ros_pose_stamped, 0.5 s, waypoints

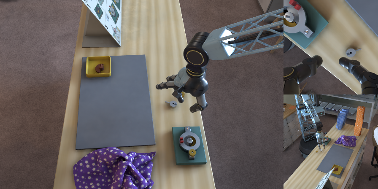R 774 -115 91, -1 1 -100, 98 -22 -1, 36, tips 0 -31 176, 30 124 157, 0 29 178, -30 125 157. Camera 584 497 952, 33 -51 -80, -83 -56 2
pose: {position: {x: 0.7741, y: -0.1153, z: 0.0912}, orientation: {x: -0.780, y: -0.626, z: 0.001, w: 0.005}}
gripper: {position: 0.0363}
thumb: {thumb_x: 0.0000, thumb_y: -0.0307, thumb_z: 0.1756}
index: {index_x: 0.0303, index_y: 0.1243, index_z: 0.1570}
middle: {middle_x: 0.0000, middle_y: 0.0289, middle_z: 0.1780}
ring: {ring_x: -0.0303, ring_y: 0.1248, ring_z: 0.1569}

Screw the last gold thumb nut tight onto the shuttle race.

pose: {position: {x: 0.8349, y: -0.1989, z: 0.0512}, orientation: {x: -0.735, y: -0.678, z: 0.000, w: -0.001}}
gripper: {position: 0.0364}
thumb: {thumb_x: 0.0000, thumb_y: -0.0313, thumb_z: 0.1755}
index: {index_x: 0.0303, index_y: 0.1244, index_z: 0.1576}
middle: {middle_x: 0.0000, middle_y: 0.0288, middle_z: 0.1781}
ring: {ring_x: -0.0303, ring_y: 0.1249, ring_z: 0.1572}
